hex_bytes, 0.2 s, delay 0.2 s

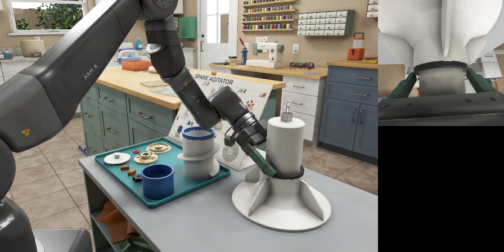R 228 326 670, 58 60 -55, 68 0 73, 105. Base. Camera 437, -1 31 95, 100 2 0

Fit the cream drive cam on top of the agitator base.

7FA803799800800800000800800800
